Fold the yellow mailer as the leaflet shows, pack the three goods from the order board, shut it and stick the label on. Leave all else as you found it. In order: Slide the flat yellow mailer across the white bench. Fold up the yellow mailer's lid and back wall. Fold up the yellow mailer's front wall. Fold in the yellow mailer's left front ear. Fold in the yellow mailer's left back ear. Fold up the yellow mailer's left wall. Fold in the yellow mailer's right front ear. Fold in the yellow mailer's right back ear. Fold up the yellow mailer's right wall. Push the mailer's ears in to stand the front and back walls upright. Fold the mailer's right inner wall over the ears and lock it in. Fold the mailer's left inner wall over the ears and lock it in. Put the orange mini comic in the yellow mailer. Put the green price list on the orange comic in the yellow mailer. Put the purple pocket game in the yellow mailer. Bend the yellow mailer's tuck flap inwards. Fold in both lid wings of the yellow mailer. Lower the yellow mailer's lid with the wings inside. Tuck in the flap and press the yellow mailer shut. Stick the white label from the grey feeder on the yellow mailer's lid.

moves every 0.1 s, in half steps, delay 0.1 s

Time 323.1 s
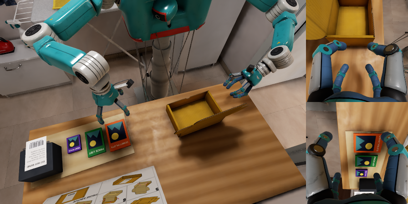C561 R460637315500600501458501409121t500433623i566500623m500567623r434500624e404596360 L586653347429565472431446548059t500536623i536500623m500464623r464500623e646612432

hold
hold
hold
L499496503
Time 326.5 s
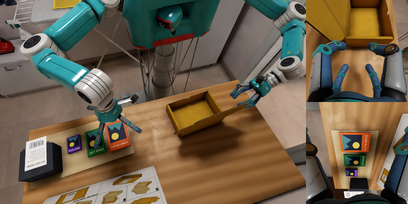C561 R464637301500600500458501409126t500396600i602500602m500604600r396500600e408596346 L591652334429564472431446549059t500536623i536500623m500464623r464500623e651612418

R492560503t500511509i491500507m500489509r511500509
R489580504500502500500t500511508i492500505m500490507r510500507
R489582504t500509507i498500500m500488508r512500508
R489582506t500508506i497500500m500488508r512500508
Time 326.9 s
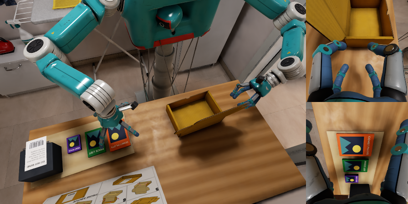C561 R463651302500600500457501410126t500408610i592500612m500591611r409500611e407601348 L591652334429564472431446549059t500536623i536500623m500464623r464500623e651612418

R491578505i491500505m500493505r507500505
R494548502t500506505i489500508m500495504r505500504
R496516501i495500504m500497502r503500502
R499498503t500505504i495500504
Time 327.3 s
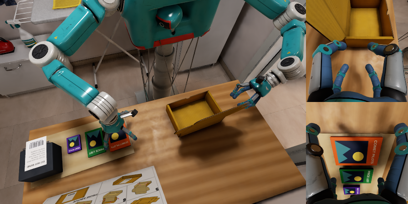C561 R461664302500600500457500410126t500416617i584500616m500582618r418500618e406607350 L591652334429565472431446549059t500536623i536500623m500464623r464500623e651612418

Rt500504502i495500503m500494503r506500503
R498500501i497500502m500499500r501500500
R493528498i498500501
R486558496
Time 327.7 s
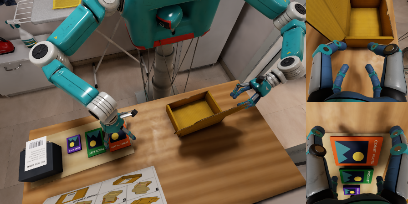C561 R461665302500600500457500410126t500421619i580500619m500578620r422500620e406607350 L591652334429564472431446549059t500536623i536500623m500464623r464500623e651612418

R487556498
R494534500
R498514501
R501504502
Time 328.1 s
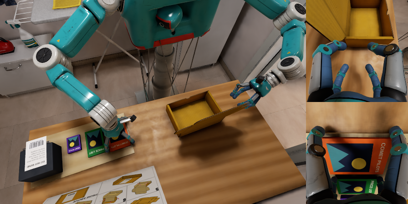C561 R459675302500600500457500410126t500421619i579500619m500579619r421500619e406612351 L591652334429564472431446549059t500536623i536500623m500464623r464500623e651612418

R503500503
R506498504
R508498504
R509496503
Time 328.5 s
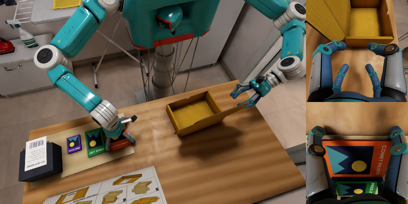C561 R460676302500600500457500410126t500421619i579500619m500579619r421500619e407612351 L591652334429564472431446549059t500536623i536500623m500464623r464500623e651612418

R508496504
hold
R499486503
R496476501
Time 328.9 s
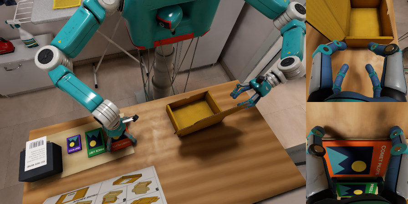C561 R461676303500600500457500410126t500421619i579500619m500579619r421500619e407612351 L591652334429564472431446549059t500536623i536500623m500464623r464500623e651612418

R496478499
hold
hold
hold
hold
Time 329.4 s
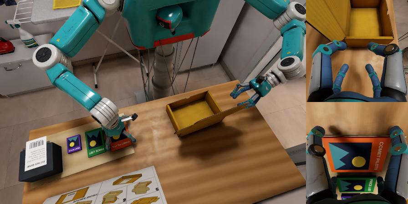C561 R460673302500600500457500410126t500421619i579500619m500579619r421500619e406611351 L591652334429564472431446549059t500536623i536500623m500464623r464500623e651612418

hold
R498498501
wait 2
R496510499
R493522498
R496524499
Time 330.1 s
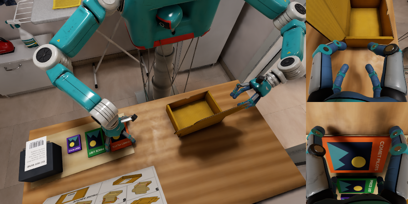C561 R460675302500600500457500410126t500421619i579500619m500579619r421500619e406611351 L591652334429564472431446549059t500536623i536500623m500464623r464500623e651612418

R500516500
R501508502
hold
Rm500500501r501500501
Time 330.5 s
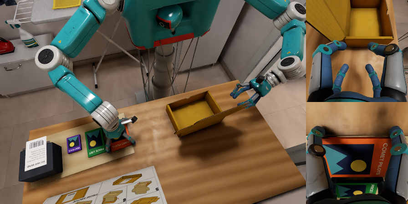C561 R459677302500600500457500410126t500421619i579500619m500580619r420500618e407613351 L591652334429564472431446549059t500536623i536500623m500464623r464500623e651612418

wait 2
R499498503r502500502
R499496503t500504503i495500503m500494504r504500503
R501496502t500512504i487500504m500485504r512500505
Rt500512503m500484503r514500504
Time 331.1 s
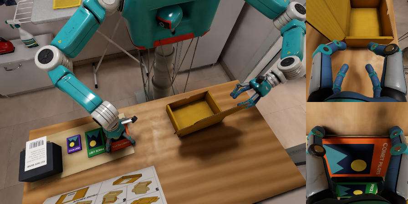C561 R459677302499600500457500410126t500422620i579500620m500580620r420500619e407613351 L591652334429564472431446549059t500536623i536500623m500464623r464500623e651612418

Rt500503501i490500502m500485502r514500503
Rt500494498i499500501m500499501r511500502
Rt500493498r516500502
Rr517500502
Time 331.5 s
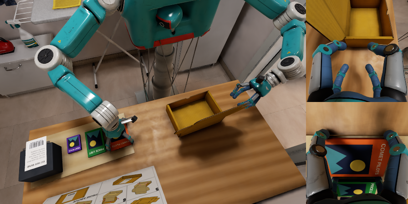C561 R459677302500600500457500410126t500426622i571500622m500571621r428500621e407612351 L591652334429564472431446549059t500536623i536500623m500464623r464500623e651612418

R500502500499498498500t500503502i496500502m500495502r508500503
R500502500t500510504i486500503m500486503r512500504
Rt500516506i477500505m500477504r521500505
Rt500517505i473500504m500472504r528500504
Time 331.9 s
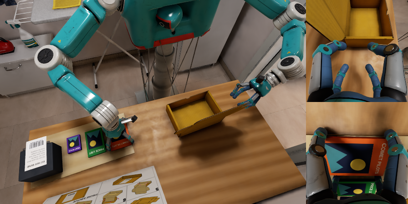C561 R459676302499600500457500410126t500425622i571500623m500570623r432500622e407612351 L591652334429564472431446549059t500536623i536500623m500464623r464500623e651612418

R500502500i474500504r529500504
R500498500t500514504i474500504
R500490500r526500503
R501480502
R501462502i474501504r525501503
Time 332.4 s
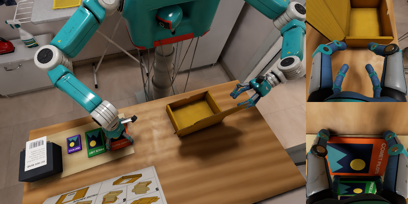C561 R459676302499600500457500409126t500428623i569500623m500569623r434500623e407612351 L591652334429564472431446549059t500536623i536500623m500464623r464500623e651613418

R499452503
R499466503
R501486502
hold
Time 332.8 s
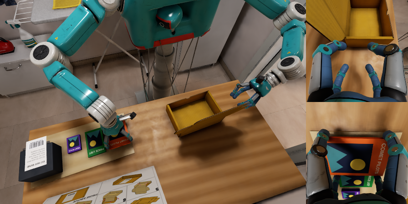C561 R459669302500600500458500409126t500428623i569500623m500569623r434500623e405609351 L591652334429564472431446549059t500536623i536500623m500464623r464500623e651612418

hold
R515462508499480498500i474501504m499473504r525501503
R534430514496460495500i474501504m499473504r525501503
R555426519496450493500t500513503i473502504m499473504r525502503
